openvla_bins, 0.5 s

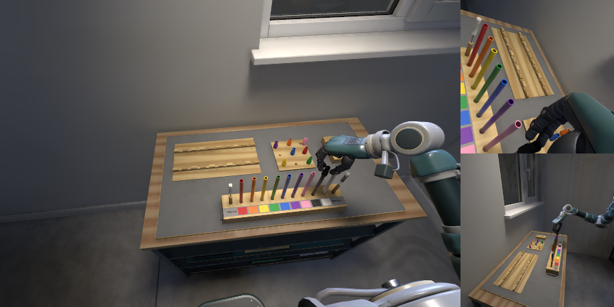R 287 44 609, -2 62 79, -76 -52 39, 15, tips 14 31 125, 24 61 126, 6 60 125, -10 43 57, -22 41 51. Base. Head -10 52. Camera 716, 0 -61 -79

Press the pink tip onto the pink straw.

129 100 114 128 132 130 63 128 130 128 127 127 128 128 128 128 128 128 132 128 127 132 128 128 128 128 128
